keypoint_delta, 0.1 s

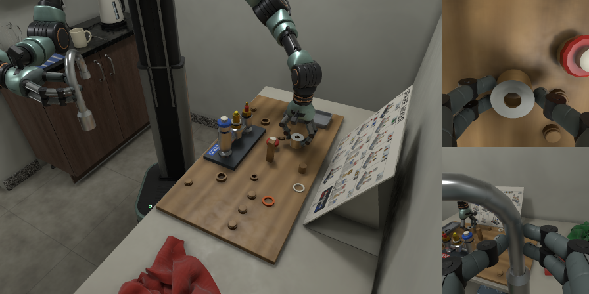R -352 350 640, 97 17 -18, -19 0 -98, 13, tips 0 -15 144, 12 15 145, -12 14 145. L 239 667 846, 0 100 0, -86 0 52, 40, tips 0 28 145, 12 -29 147, -12 -30 147. Base. Camera 717, -2 64 77, 100 3 0

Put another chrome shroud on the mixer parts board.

R500500500498499488502499513t500531482i500471485m500470484 L494473503494499512504499488t500507501i500494500m500494500 B500500500
